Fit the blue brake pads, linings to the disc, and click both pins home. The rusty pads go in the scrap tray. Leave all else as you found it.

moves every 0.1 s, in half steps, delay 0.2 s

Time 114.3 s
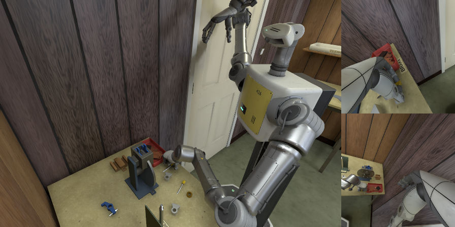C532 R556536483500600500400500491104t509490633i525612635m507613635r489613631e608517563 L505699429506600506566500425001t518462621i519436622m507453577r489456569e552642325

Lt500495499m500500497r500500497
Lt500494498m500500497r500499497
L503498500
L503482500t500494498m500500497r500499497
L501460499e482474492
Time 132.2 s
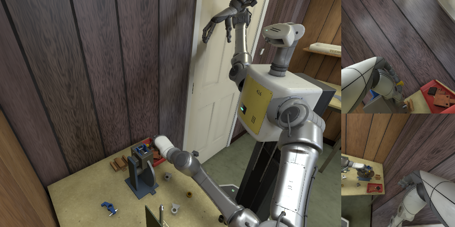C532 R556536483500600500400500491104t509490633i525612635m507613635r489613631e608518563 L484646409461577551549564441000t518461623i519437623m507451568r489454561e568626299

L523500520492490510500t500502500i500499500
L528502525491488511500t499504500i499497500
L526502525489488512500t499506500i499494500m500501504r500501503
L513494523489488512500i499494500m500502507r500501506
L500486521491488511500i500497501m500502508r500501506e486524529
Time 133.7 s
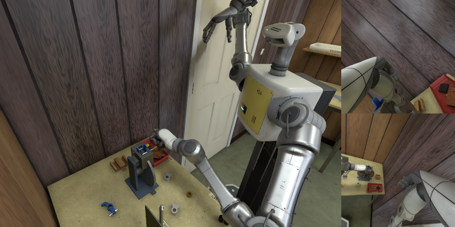C532 R557536484500600500400500491104t509490633i525612635m507613635r489613631e608517563 L481643413444575535550564441010t517467622i518430624m507453580r489456571e566635307

L477500475
L483500481
L487500485t500502501
hold
L487500485499500501500
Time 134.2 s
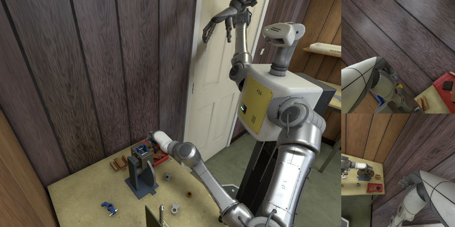C532 R557536484500600500400500491104t509490633i525612635m507613635r489613631e608517563 L478643410444575535550564442010t517468621i518430624m507453580r489456571e566634306

Lt500502502
L489500488t499504502i499498500
L500500497t499509502i499495500
L515500511t498514501i499492499
L531498526t497519500i499490499
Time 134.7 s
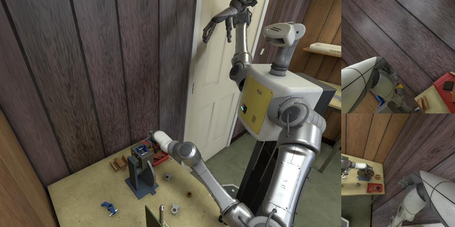C532 R557536484500600500400500491104t509490633i525612635m507613635r489613631e608517562 L478642410443575534550564442012t516469622i518428624m507453580r489456571e566634306

L545492540t498515502i499489502
L549484548t499505503i499492504
L548482551e483514523
L540484544
L532488536t500498500
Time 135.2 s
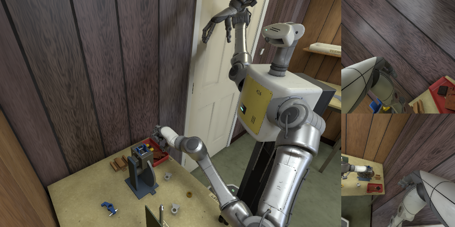C532 R556536483500600500400500491104t509490633i525612635m507613635r489613631e608517563 L487640420443575534550564442037t513487626i516414627m507453580r489456571e565638310

L517492519
hold
L503498500
hold
hold
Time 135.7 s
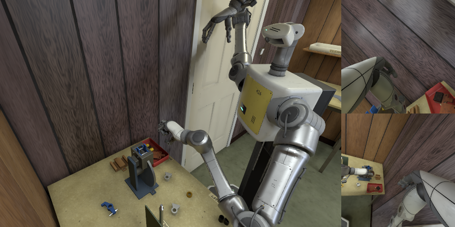C532 R556536483500600500400500491104t509490633i525612635m507613635r489613631e608517563 L491639425444575534550564441035t514484626i516414627m507453580r489456571e563640314

hold
hold
hold
hold
hold
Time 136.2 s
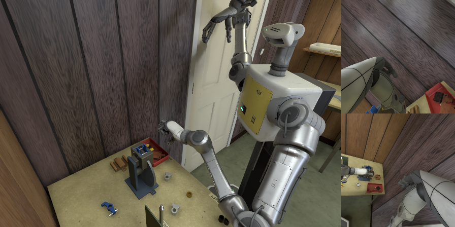C532 R556536483500600500400500491104t509490633i525612635m507613635r489613631e608517563 L491639425444575534550564441035t514484626i516414627m507453580r489456571e563640314

hold
hold
hold
hold
hold
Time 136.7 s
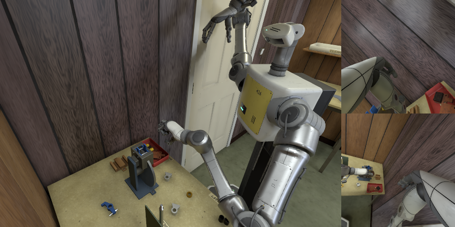C532 R556536483500600500400500491104t509490633i525612635m507613635r489613631e608517563 L491639425444575534550564441035t514484626i516414627m507453580r489456571e563640314

done
